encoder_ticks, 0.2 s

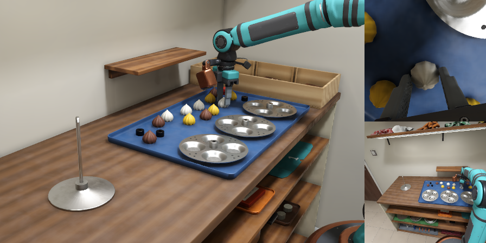R joints -5 5 106 0 69 -66, 687 59 31, 0 0 -100, -95 32 0, 40. Camera -189 1239 492, 63 -69 -35, -73 -69 3
1986,2106,3249,2048,2837,1300,40

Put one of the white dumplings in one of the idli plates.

1986,2105,3254,2047,2829,1302,39
